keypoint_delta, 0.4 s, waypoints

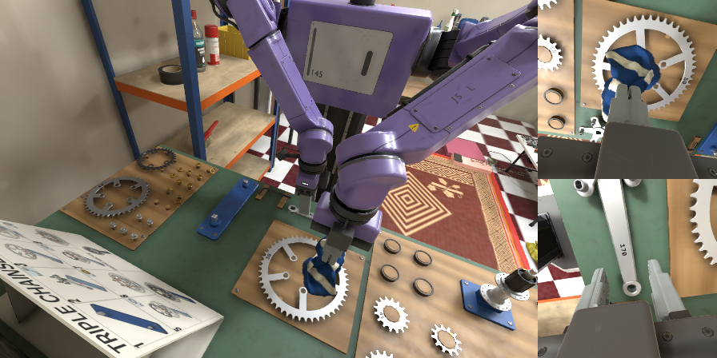R 148 498 481, 9 99 -5, -40 0 -91, 47. L 145 394 255, 0 100 1, -91 0 42, 3. Base. Camera 546, 5 65 75, 100 -8 0

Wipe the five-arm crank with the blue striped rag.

R579483466487501531469502489 L494499485495500502503500498 B500500500
